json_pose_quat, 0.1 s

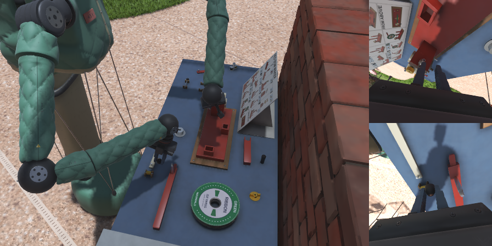R 511 -336 83, -19 -16 -97, 98 -12 -17, 22. L 702 -7 167, 0 60 -80, -93 -30 -22, 23. Base. Camera 800 -1126 1131, -15 70 -70, 98 22 0
{"right": {"position": [0.511, -0.336, 0.083], "rotation": [0.003, -0.739, -0.662, 0.125], "gripper": 0.022}, "left": {"position": [0.702, -0.007, 0.167], "rotation": [0.259, -0.785, 0.533, 0.178], "gripper": 0.023}, "base": [0.000, 0.000, 0.000]}

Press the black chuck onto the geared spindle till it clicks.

{"right": {"position": [0.540, -0.289, 0.094], "rotation": [0.082, -0.751, -0.648, 0.098], "gripper": 0.000}, "left": {"position": [0.690, -0.001, 0.169], "rotation": [0.248, -0.834, 0.471, 0.143]}}
